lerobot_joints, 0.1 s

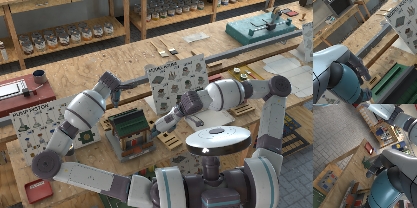R joints 145 29 -83 130 99 -51 -9, 452 157 256, 35 14 -93, -33 94 1, 55, tips 21 6 153, 21 109 155, 8 54 93. L joints 145 73 -82 116 83 -86 44, 663 359 305, 0 -1 -100, -100 -1 0, 18, tips 21 -39 153, 34 -77 154, 9 -77 154. Torso joints 335. Camera -663 388 1449, 74 -14 -66, -16 -99 3
{"right_j1.pos": 145.4, "right_j2.pos": 29.2, "right_j3.pos": -83.2, "right_j4.pos": 129.9, "right_j5.pos": 99.1, "right_j6.pos": -50.7, "right_j7.pos": -8.7, "right_grip.pos": 46, "right_thumb_x.pos": 21.5, "right_thumb_y.pos": 6.4, "right_thumb_z.pos": 153.1, "right_index_x.pos": 21.2, "right_index_y.pos": 109.4, "right_index_z.pos": 154.9, "right_middle_x.pos": 8.4, "right_middle_y.pos": 54.3, "right_middle_z.pos": 92.7, "left_j1.pos": 144.8, "left_j2.pos": 72.9, "left_j3.pos": -81.9, "left_j4.pos": 116.3, "left_j5.pos": 83.0, "left_j6.pos": -85.6, "left_j7.pos": 44.2, "left_grip.pos": 15, "left_thumb_x.pos": 21.0, "left_thumb_y.pos": -38.7, "left_thumb_z.pos": 153.4, "left_index_x.pos": 34.0, "left_index_y.pos": -77.4, "left_index_z.pos": 154.2, "left_middle_x.pos": 9.2, "left_middle_y.pos": -77.3, "left_middle_z.pos": 154.3, "t1.pos": 335.5}

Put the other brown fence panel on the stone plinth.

{"right_j1.pos": 147.0, "right_j2.pos": 29.6, "right_j3.pos": -81.1, "right_j4.pos": 130.3, "right_j5.pos": 102.1, "right_j6.pos": -51.9, "right_j7.pos": -8.2, "right_grip.pos": 46, "right_thumb_x.pos": 21.5, "right_thumb_y.pos": 5.7, "right_thumb_z.pos": 153.1, "right_index_x.pos": 21.2, "right_index_y.pos": 109.4, "right_index_z.pos": 154.8, "right_middle_x.pos": 8.4, "right_middle_y.pos": 54.4, "right_middle_z.pos": 92.8, "left_j1.pos": 144.7, "left_j2.pos": 72.9, "left_j3.pos": -81.9, "left_j4.pos": 116.3, "left_j5.pos": 82.9, "left_j6.pos": -85.5, "left_j7.pos": 44.2, "left_grip.pos": 16, "left_thumb_x.pos": 21.1, "left_thumb_y.pos": -38.1, "left_thumb_z.pos": 153.4, "left_index_x.pos": 34.0, "left_index_y.pos": -77.5, "left_index_z.pos": 154.2, "left_middle_x.pos": 9.2, "left_middle_y.pos": -77.4, "left_middle_z.pos": 154.3, "t1.pos": 336.2}
